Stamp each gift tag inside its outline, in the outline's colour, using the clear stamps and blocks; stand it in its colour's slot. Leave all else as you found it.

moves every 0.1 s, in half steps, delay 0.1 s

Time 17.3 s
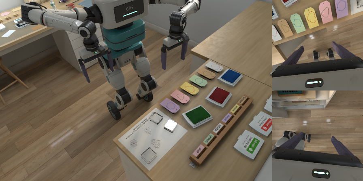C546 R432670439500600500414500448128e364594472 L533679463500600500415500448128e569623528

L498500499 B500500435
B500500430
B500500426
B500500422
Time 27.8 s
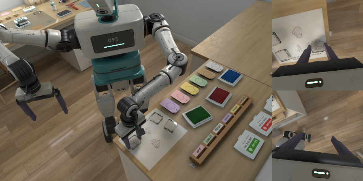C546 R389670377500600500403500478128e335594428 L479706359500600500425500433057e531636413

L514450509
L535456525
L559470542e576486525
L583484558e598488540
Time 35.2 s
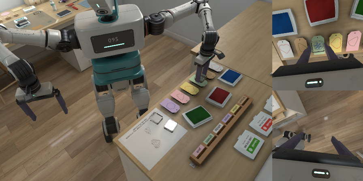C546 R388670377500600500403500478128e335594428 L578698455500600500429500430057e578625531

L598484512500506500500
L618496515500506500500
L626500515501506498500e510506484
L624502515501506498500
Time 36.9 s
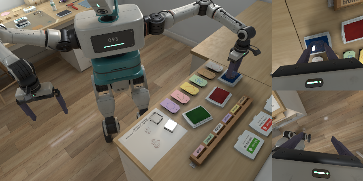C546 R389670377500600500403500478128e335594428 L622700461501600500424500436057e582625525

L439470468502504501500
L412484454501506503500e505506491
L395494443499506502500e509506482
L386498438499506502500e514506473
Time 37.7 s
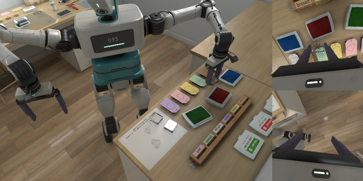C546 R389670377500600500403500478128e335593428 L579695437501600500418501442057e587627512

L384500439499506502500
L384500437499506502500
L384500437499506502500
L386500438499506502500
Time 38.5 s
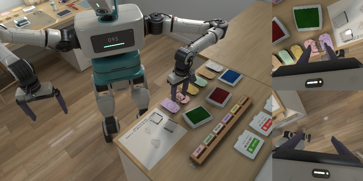C546 R389670376500600500403500478128e335593428 L532696412500600500413501450057e587632463

L475528487e490510475
L491522495
L500512500
hold
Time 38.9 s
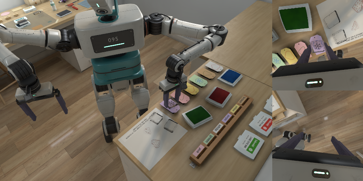C546 R389670377500600500403500478128e335594428 L528701410500600500413500451057e585634460

hold
hold
L500504500
L500510500
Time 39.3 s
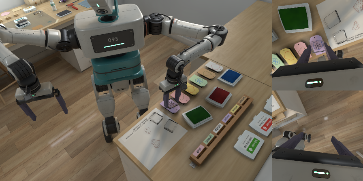C546 R389670377500600500403500478128e335594428 L528702410500600500413500451057e586634460

L500514500
L500514500
L500512500
L500512500
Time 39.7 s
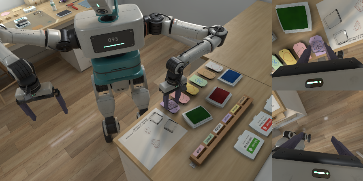C546 R388670377500600500403500478128e335594428 L528704410500600500413500451057e585635460

L500512500500500500500
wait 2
L500500500
L499486497
L494468487
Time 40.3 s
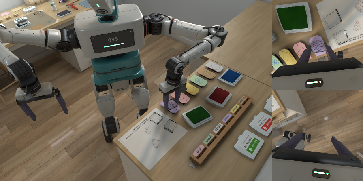C546 R389670377500600500403500478128e335594428 L528702410500600500413500451057e585634460

L487456472500498500500
L471466439500494500500
L458484410500492500500
L449494393500490500500e437496403
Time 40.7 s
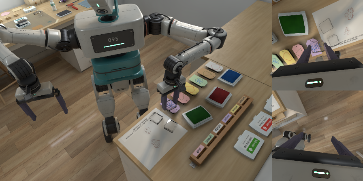C546 R389670377500600500403500478128e335594428 L523696398500600501415500448057e579633447

L446498385498490499500e429492407
L444498382498490499500
L444500382498490499500
L443500382496490501500
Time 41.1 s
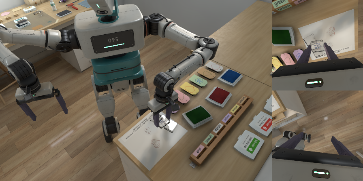C546 R389670377500600500403500478128e335594428 L509696370500600502420501440057e561632427

L444500384496490501500
L450502395496490501500
L457504406496492499500
L466512422496494499500
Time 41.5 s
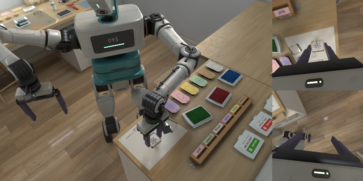C546 R389670377500600500403500478128e335594428 L500696351500600501424501435057e538631415

L476528443496494499500
L489542466
L497546486
L501538496
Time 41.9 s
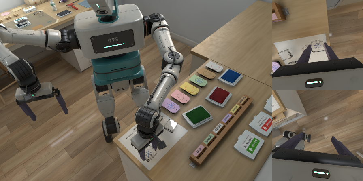C546 R389670377500600500403500478128e335594428 L496705343501600500425500433057e525635412

L501524498
L500510500
L500508500500500500500
hold
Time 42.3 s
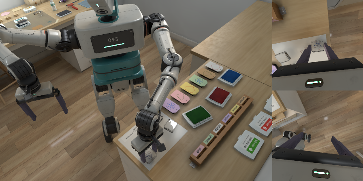C546 R389670377500600500403500478128e335594428 L496706343500600500425500433057e525636412

hold
L500500500
hold
hold
hold
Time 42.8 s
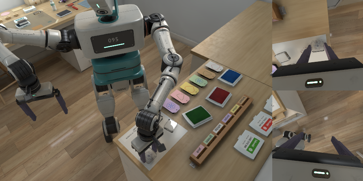C546 R389670377500600500403500478128e335594428 L496706343500600500425500434057e525636412

L501500498500500500512
hold
hold
hold
hold
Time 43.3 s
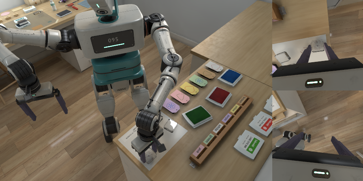C546 R389670377500600500403500478128e335594428 L496706343500600500425500434069e525636412

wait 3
L499494502
L501486503500502500500
L506472508500508500500
L513464517500518500500
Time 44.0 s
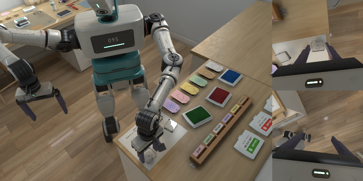C546 R389670377500600500403500478128e335594428 L496704343500600500424500434069e527634412

L526470535500534500500
L539484552502552501503
L548494562502564501500
L550498567502570501500e591498541
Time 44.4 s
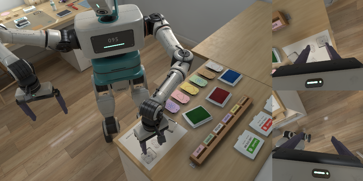C546 R389670377500600500403500478128e335594428 L504698353500600499406500466069e544634417

L552500569502572501500
L552500569502572501500
L551502571502572501500
L552502569503570499500
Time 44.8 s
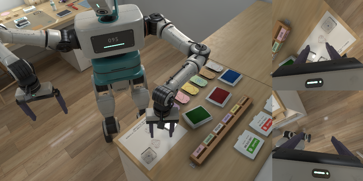C546 R389670377500600500403500478128e335594428 L515698368500600499402500520072e562634428

L546504561503564499500
L539508552502554501503
L526510535502536501500
L515510518503518499500
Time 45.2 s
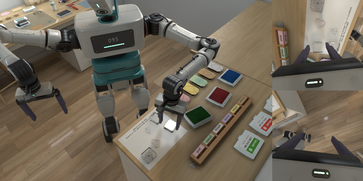C546 R389670377500600500403500478128e335594428 L524699379500600499417500556072e572635438

L506508508501508498500
L501504503500502500500e503494503
hold
hold
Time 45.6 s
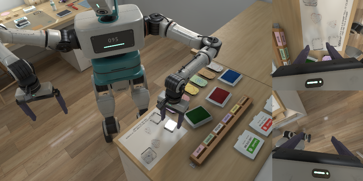C546 R389670377500600500403500478128e335594428 L524700380500600499419500559075e573634438

hold
hold
L500508500500500500493
L500516500500500500490
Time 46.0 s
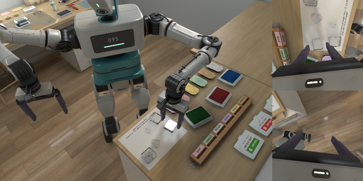C546 R389670377500600500403500478128e335594428 L524702380500600500419500559075e573635438

L500526500
L500528500
L500524500
L500516500
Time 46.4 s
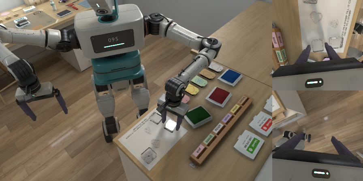C546 R389670377500600500403500478128e335594428 L524707380500600500419500559065e572637439

L500510500
hold
hold
L498498499500500500476
hold
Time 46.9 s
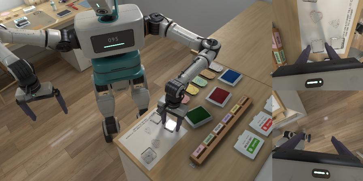C546 R389670377500600500403500478128e335594428 L524708380500600500419500559065e572638439

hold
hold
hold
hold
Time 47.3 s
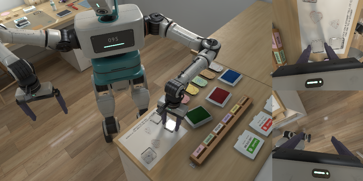C546 R389670377500600500403500478128e335594428 L524707380500600500419500559051e572638438

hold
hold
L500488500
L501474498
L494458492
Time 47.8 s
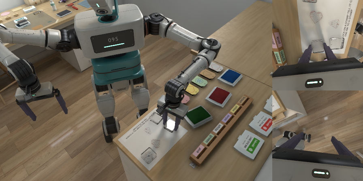C546 R389670377500600500403500478128e335594428 L524706380500600500419500559051e572637438

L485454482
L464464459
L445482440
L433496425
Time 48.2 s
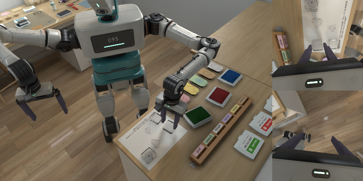C546 R389670377500600500403500478128e335594428 L517697372500600501419499559041e564634430

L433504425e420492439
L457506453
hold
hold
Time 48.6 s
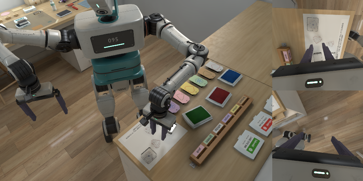C546 R388670377500600500403500478128e335594428 L508698362500600501419500559041e553633422

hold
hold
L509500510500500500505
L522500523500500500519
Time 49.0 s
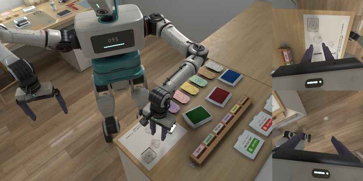C546 R388670377500600500403500478128e335594428 L508698363500600500419500559041e554633422

L536502541
L549502554500500500525
L554506558
L547510553
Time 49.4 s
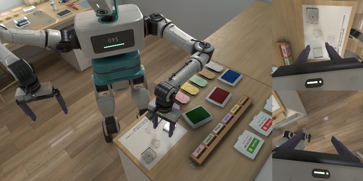C546 R389670377500600500403500478128e335594428 L518699373500600499419501559072e566634431

L531510537
L517508519
L506506506
L501502503503500499503
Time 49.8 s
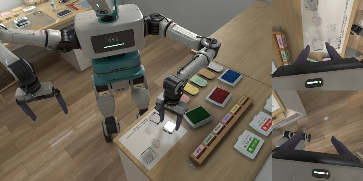C546 R389670377500600500403500478128e335594428 L523701378500600499419500559072e571635436

L500500500
L500500500500500500500
hold
L500500500
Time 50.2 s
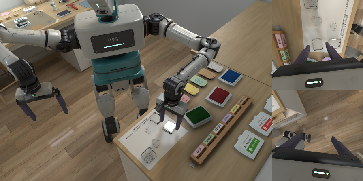C546 R389670377500600500403500478128e335594428 L523701378500600500419500559075e571635436

hold
hold
L500510500500500500493
L500518500500500500491
L500526500
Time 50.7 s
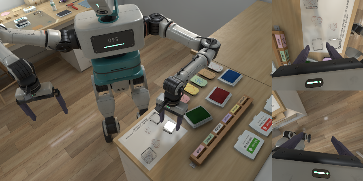C546 R389670377500600500403500478128e335594428 L523702378500600500419500559075e571636436

L501526498
L501522498
L500516500
L499510502
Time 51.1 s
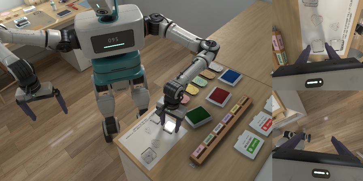C546 R389670377500600500403500478128e335594428 L523708378500600500419500559066e570638436

hold
hold
L501498498500498500475
hold
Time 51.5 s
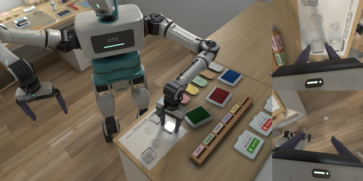C546 R389670377500600500403500478128e335594428 L523708378500600500419500558066e570638436

hold
hold
hold
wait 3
L500490500e502490501
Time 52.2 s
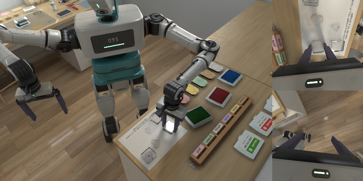C546 R389670377500600500403500478128e335594428 L523708378500600500419500558051e570638436

L498476499e501484498
L493460495e496478492
L486454486
L467464463
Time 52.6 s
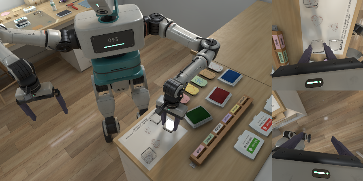C546 R389670377500600500403500478128e335594428 L521700377500600500419500558051e569634435

L449480441
L438494431
L438504431
L451518446
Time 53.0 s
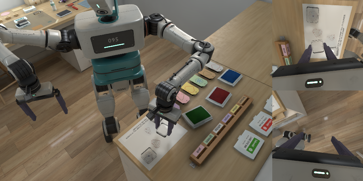C546 R389670376500600500403500478128e335594428 L511698365500600501419499558051e554633422

L469530463
L485532482
L496526494
hold
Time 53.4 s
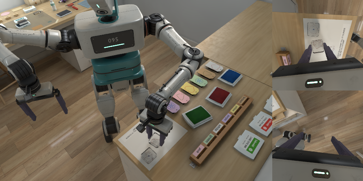C546 R389670377500600500403500478128e335594428 L504704358500600500419500558051e548636419

L502504501
hold
hold
L500504500
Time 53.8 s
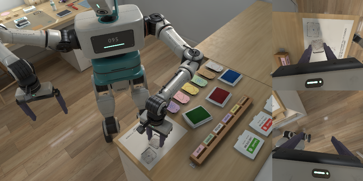C546 R389670377500600500403500478128e335594428 L505705358500600500419500558051e548637419

L500508500
L499512502
L499512502
L500512500
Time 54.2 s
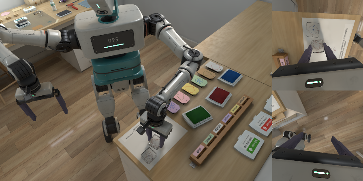C546 R389670377500600500403500478128e335594428 L505707358500600500419500558051e548638420

L500508500
L500510500
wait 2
L500500500
L502488501e506488502
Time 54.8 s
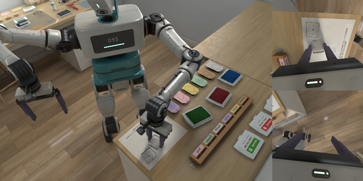C546 R389670377500600500403500478128e335594428 L505707358500600500419500558051e548638419

L504468501e509476503
L510454508500498500500
L528458523500490500500
L552468538500482500500
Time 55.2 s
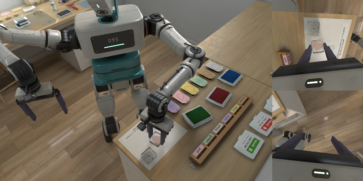C546 R388670377500600500403500478128e335594428 L507699361500600500417500556051e552633421

L577482553502474501500
L590492564502468501500
L598500571502464501500
L599500574502464501500e577496583
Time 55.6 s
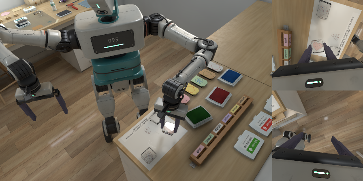C546 R389670377500600500403500478128e335594428 L529697376500600499405500532051e570634435

L599500574502464501500e571494591
L598500571502466501500e559494589
L598502571503466499500
L600500572501464498500
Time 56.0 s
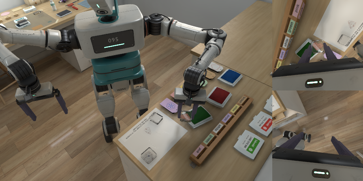C546 R389670377500600500403500478128e335594428 L548697390500600500400500509051e584632456

L600500572501464498500
L598500571502466501500
L598500571502466501500
L600498572500464500500
